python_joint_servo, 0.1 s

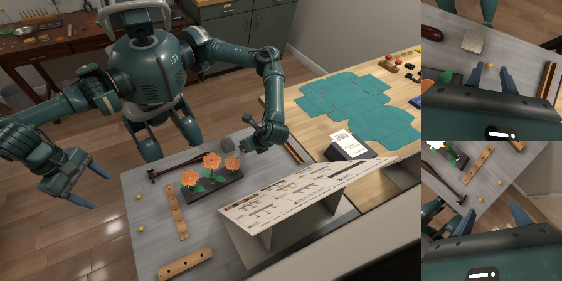R joints 147 86 -120 116 -72 92 -8, 378 -360 192, 27 23 -94, 65 -76 0, 74. L joints 98 20 -106 68 -59 105 -142, 462 134 57, -50 8 -86, 16 99 0, 38. Torso joints 287. Base. Camera 749 -252 694, -49 36 -79, 62 78 -2
right.servo_j([2.559, 1.509, -2.090, 2.029, -1.251, 1.604, -0.133])
right.gripper.move(0.074)
left.servo_j([1.717, 0.350, -1.850, 1.190, -1.037, 1.836, -2.480])
left.gripper.move(0.038)
torso.move(0.287)
base.move(0.000, 0.000, 0.000)

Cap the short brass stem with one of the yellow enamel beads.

left.servo_j([1.713, 0.351, -1.850, 1.193, -1.039, 1.831, -2.478])
